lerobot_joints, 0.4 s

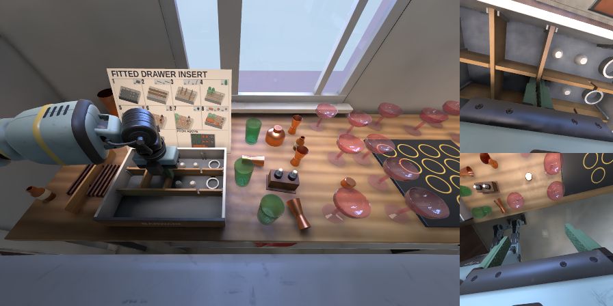R joints 56 121 4 121 133 -102 29, 279 -414 374, 0 0 -100, 0 -100 0, 110. L joints 116 47 -102 115 -96 79 68, 452 205 46, 0 0 -100, -1 -100 0, 5. Torso joints 397. Base. Head 0 52. Camera 192 0 494, 62 0 -79, 0 -100 0
{"right_j1.pos": 56.1, "right_j2.pos": 121.3, "right_j3.pos": 3.6, "right_j4.pos": 120.9, "right_j5.pos": 132.5, "right_j6.pos": -102.4, "right_j7.pos": 28.6, "right_grip.pos": 100, "left_j1.pos": 116.4, "left_j2.pos": 46.7, "left_j3.pos": -102.1, "left_j4.pos": 114.6, "left_j5.pos": -96.0, "left_j6.pos": 78.5, "left_j7.pos": 68.2, "left_grip.pos": 4, "t1.pos": 397.4, "forward.pos": 0.0, "left.pos": 0.0, "turn_left.pos": 0.0, "pan.pos": -0.1, "tilt.pos": 51.9}

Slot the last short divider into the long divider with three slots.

{"right_j1.pos": 56.1, "right_j2.pos": 121.2, "right_j3.pos": 3.6, "right_j4.pos": 120.9, "right_j5.pos": 132.5, "right_j6.pos": -102.4, "right_j7.pos": 28.6, "right_grip.pos": 100, "left_j1.pos": 116.2, "left_j2.pos": 46.6, "left_j3.pos": -102.2, "left_j4.pos": 114.5, "left_j5.pos": -96.2, "left_j6.pos": 78.4, "left_j7.pos": 68.3, "left_grip.pos": 14, "t1.pos": 397.2, "forward.pos": 0.1, "left.pos": -0.2, "turn_left.pos": 0.0, "pan.pos": -0.1, "tilt.pos": 51.9}
